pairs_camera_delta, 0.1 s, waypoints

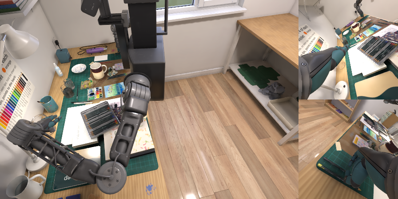R -275 -480 1649, 2 55 83, 21 81 -54, 6, tips 17 32 107, 18 62 108, 6 43 74, -10 40 66. L -458 170 798, 5 67 74, 34 69 -64, 30, tips 56 -104 74, 27 -143 97, 4 -154 102, -18 -145 98. Base. Camera 1678, -5 -67 -75

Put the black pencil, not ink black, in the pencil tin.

R: position x=+1 y=+4 z=+6 grip=+1 thumb thumb_x=+0 thumb_y=+0 thumb_z=+0 index index_x=+0 index_y=+0 index_z=+0 middle middle_x=+0 middle_y=+1 middle_z=+0 ring ring_x=+0 ring_y=+0 ring_z=+0 | L: position x=+0 y=+0 z=+0 grip=+1 thumb thumb_x=+0 thumb_y=+0 thumb_z=+0 index index_x=+0 index_y=+0 index_z=+0 middle middle_x=+0 middle_y=+0 middle_z=-1 ring ring_x=+0 ring_y=+0 ring_z=+0 | base forward=+0 left=+0 turn_left=+0.0
